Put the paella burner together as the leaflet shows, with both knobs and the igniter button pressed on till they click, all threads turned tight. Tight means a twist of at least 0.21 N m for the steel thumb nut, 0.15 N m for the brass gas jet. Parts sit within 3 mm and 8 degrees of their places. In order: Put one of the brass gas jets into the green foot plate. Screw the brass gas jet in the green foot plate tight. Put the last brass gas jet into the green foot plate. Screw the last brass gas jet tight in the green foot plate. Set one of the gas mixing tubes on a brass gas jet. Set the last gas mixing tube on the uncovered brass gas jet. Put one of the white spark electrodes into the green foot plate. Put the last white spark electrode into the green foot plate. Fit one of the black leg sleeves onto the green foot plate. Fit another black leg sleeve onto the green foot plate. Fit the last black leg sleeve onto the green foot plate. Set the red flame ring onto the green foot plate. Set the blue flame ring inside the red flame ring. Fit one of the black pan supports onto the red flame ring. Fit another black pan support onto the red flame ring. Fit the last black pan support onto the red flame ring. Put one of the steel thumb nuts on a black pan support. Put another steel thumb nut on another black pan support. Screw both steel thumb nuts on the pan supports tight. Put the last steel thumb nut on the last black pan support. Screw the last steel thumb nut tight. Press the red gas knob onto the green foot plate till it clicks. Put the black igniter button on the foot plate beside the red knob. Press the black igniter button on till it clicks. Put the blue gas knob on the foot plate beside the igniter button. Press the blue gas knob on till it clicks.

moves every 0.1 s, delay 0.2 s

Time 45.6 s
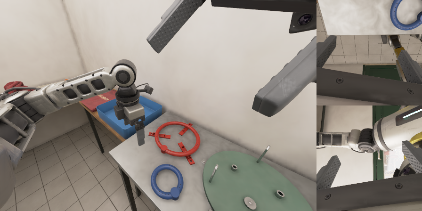C532 R506503276424557470546515412110e598491242 L478579329500600500556500417110e410545316 E525532

R515450499484512534500e529526481
R522450503484514534500e528528479
R531453508482515533500e527530476
R539459513481517531500e525530472
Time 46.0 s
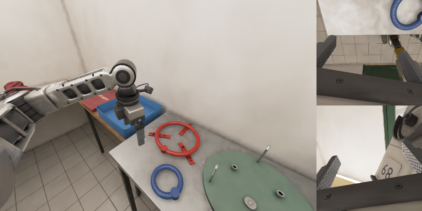C532 R510483274403504478523507403110e612503234 L478579329500600500556500417110e410545316 E525532

R545467517480518529500e522530469
R550478520479520527500e519531466 L500500500
R552491522477521523500e515529463
R551505521475520519500e512527459
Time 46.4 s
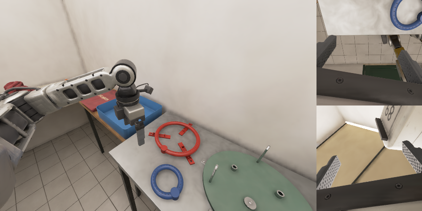C532 R531466282413454515494478403110e621517221 L478579329500600500556500417110e410545316 E525532

R547520519472519516500e507524458
R542535516469518512500
R536549510467516509500
R530560503465514507500
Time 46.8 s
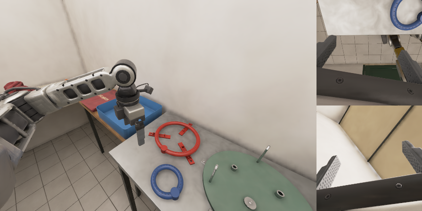C532 R552474290436451560478437425110e625527202 L478579329500600500556500417110e410545316 E525532

R527565496463512507500
R532560491463512511500
R542550487465514517500
R551538483469519523500e477504453 Le499500500
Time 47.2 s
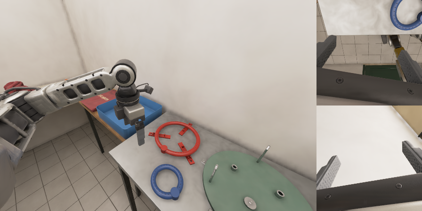C532 R564498289453481586477408467110e620534179 L478579329500600500556500417110e410545316 E525532

R556531479473523526500e472499455
R556529474476526528500e471499458
R552527468480527529500e468501461
R548527462483528528500e466501466
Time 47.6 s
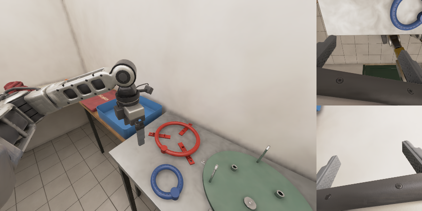C532 R589516279487515598517403517110e609535159 L478579329500600500556500417110e410545316 E525532

R545529458484530528500e465499470
R545534453484533529500e465497474
R548544446481535530500e466494477
R546552440480535529500e470494483
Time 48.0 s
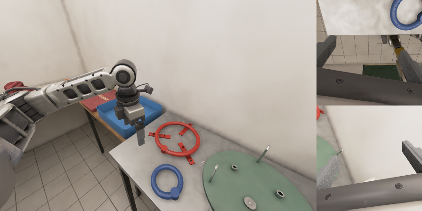C532 R607527263515537592560423521110e593534145 L478579329500600500556500417110e410545316 E525532

R539556436479533528500e475494487
R529555434479531526500e478494489
R519551434479528524500e483493493
R510545436481525521500e484495494
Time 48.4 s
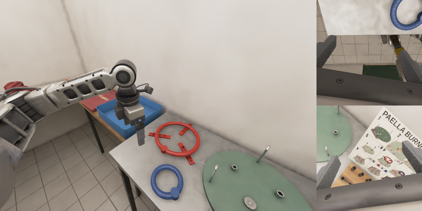C532 R625550236532572562592461498110e580532138 L478580329500600500556500417110e410545316 E525532

R503539439482523519500e486495495
R497533443483521518500e488493496
R493527449485519516500e490495497
R491521455487517514500e492497498
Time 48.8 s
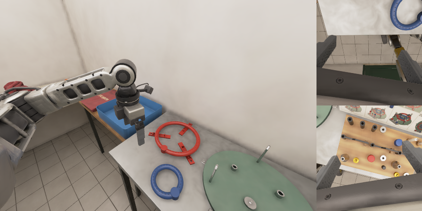C532 R629568208522593528594487469110e573530136 L478579329500600500556500417110e410545316 E525532

R490516462489514512500e492495498
R490512469491511509500e492496498
R491508476493509507500e495499499
R493505483495506505500
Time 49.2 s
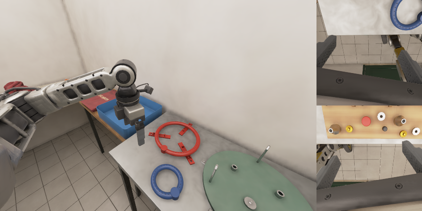C532 R624577189507600507586498449110e569528135 L478579329500600500556500417110e410545316 E525532

R496504490497503504500
R498502495498502502500
hold
hold
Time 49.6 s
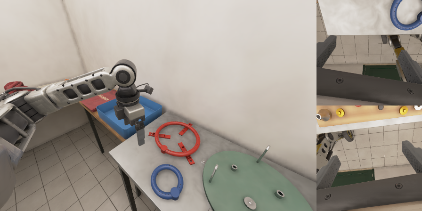C532 R622579183500600500581500442110e568528134 L478579329500600500556500417110e410545316 E525532

E499500
E488505
E463516
E429529
E398542
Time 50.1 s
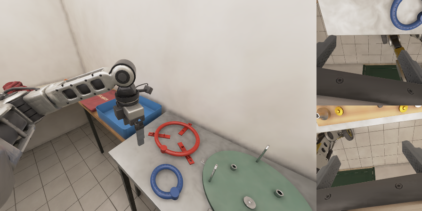C533 R623579186500600500582500443110e571527136 L475579329500600500559500419110e407545314 E524533

E378550
E375552
E388546
E415535
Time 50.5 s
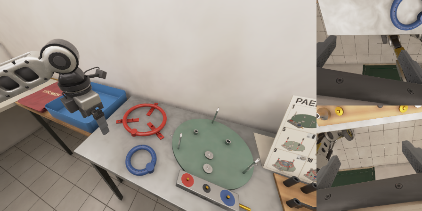C543 R629575243500600500599500484110e603524176 L435575310500600500587500451110e380541268 E499543

hold
hold
hold
hold
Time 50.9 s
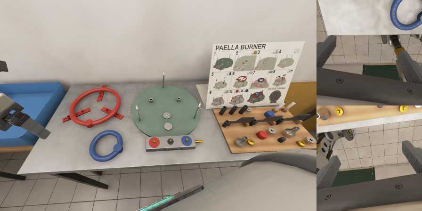C551 R616573290500600500598500519110e615521218 L411573284500600500599500485110e374538225 E478551

hold
hold
hold
R496504502500492500460
R491509505500484500460
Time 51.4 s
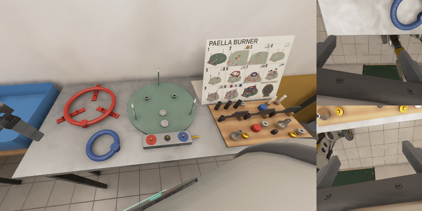C552 R616573291500600500598500521110e615521219 L410572284500600500599500486110e374538225 E478552

R486516508500474500460e505507507
R482524511500465500471e507509512
R477531513500457500500e509508517
R475535514500452500500e510507522
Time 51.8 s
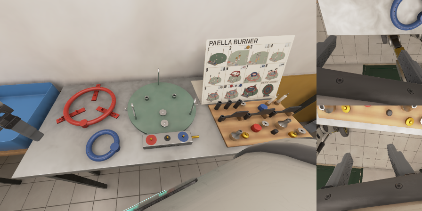C552 R609581295500600500579500562043e617522222 L410572284500600500599500486110e374538225 E478552

R474537515501450500500e510507526
R473540515501450500500e510506531
R474543514500452500500e511503535
R477544512500457500500e509502538
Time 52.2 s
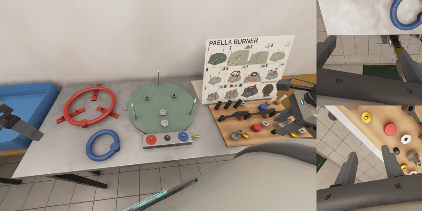C552 R597598301500600500514500599043e622525234 L410572283500600500599500486110e374538225 E478552

R486537508501473500500e505502530
R495528503500489500500e503502518
R499514501500497500500e501502509
R500504500
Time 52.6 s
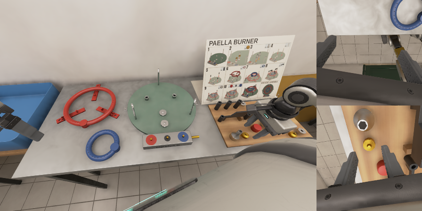C552 R592613304500600500480500598043e625527247 L410572283500600500599500486110e374538225 E478552

hold
hold
R500510500
R500519500
R500517500
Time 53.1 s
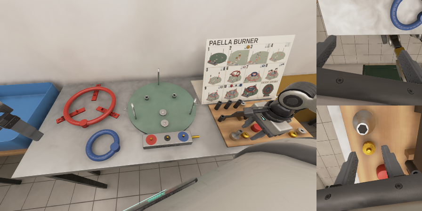C552 R592614304500600500480500598043e625527249 L410572284500600500599500486110e374538225 E478552

R500510500
hold
R500501500
R500500500500499501477
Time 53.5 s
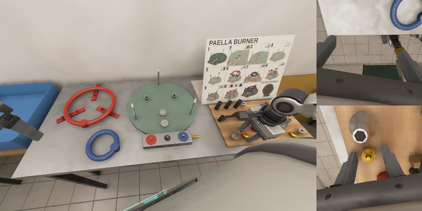C552 R592620304500600500480500598043e625527252 L410572284500600500599500486110e374538225 E478552

hold
R500500500500500500500
hold
R500500500500500500493
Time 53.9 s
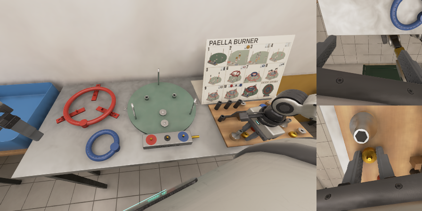C552 R592620304500600500479500598025e625527252 L410572284500600500599500486110e374538225 E478552

R500500500500500500504
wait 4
R500492500
R499484500500499500500e500499489
R497478500500498500500e499500488
R495473502500496500500e499499490
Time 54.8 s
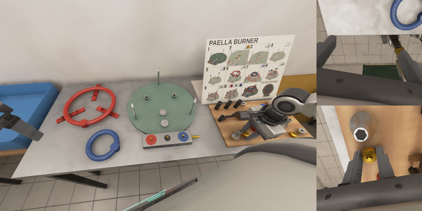C552 R592617304500600500479500598025e625527250 L410572284500600500599500486110e374538225 E478552

R491468503500493500500e499498493
R487466504500489500500e499500498
R482474505500485500500
R476485507500480500500
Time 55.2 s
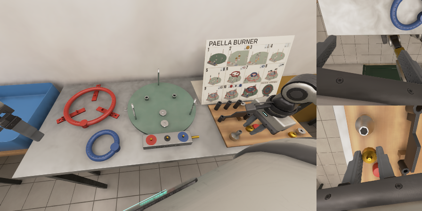C552 R588604305500600500468500595025e625527247 L410573284500600500599500486110e374538225 E478551

R463495510500470500500
R451503513500460500500
R444507513500455500500
R442509512500453501500
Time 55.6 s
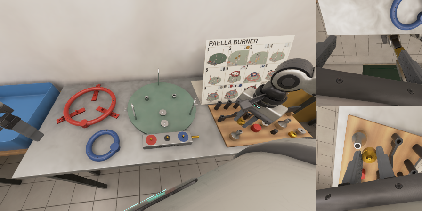C552 R572600309500600500430500572025e624528263 L410572284500600500599500486110e374538225 E478552

R442509512500453501500
R443509514500453500500
R443509515500453500500e458510564
R443509516500453501500e452506557
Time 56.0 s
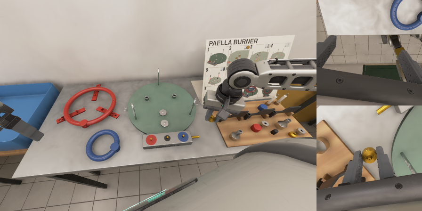C552 R547605315500600499400500507025e613533294 L410572284500600500599500486110e374538225 E478552

R444508520500453501500
R445509522500453501500
R448509525501454501500
R454510526501458501500
